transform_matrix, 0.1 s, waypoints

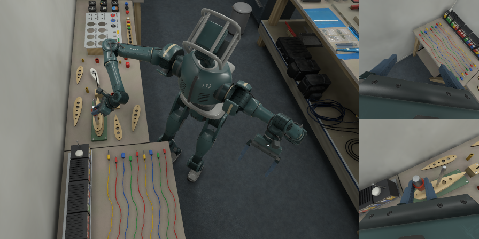R 469 -395 204, 38 -63 -68, -86 -51 0, 25. L 361 439 426, 67 0 -74, 0 -100 0, 110. Base. Camera 964 366 1357, -52 -26 -81, -57 82 11
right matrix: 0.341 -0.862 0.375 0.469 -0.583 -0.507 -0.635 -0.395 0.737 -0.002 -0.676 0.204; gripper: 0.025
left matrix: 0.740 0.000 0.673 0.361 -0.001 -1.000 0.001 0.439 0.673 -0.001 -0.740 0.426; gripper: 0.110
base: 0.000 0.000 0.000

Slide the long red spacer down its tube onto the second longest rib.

right matrix: 0.341 -0.861 0.376 0.469 -0.584 -0.508 -0.633 -0.394 0.736 -0.004 -0.677 0.129; gripper: 0.017
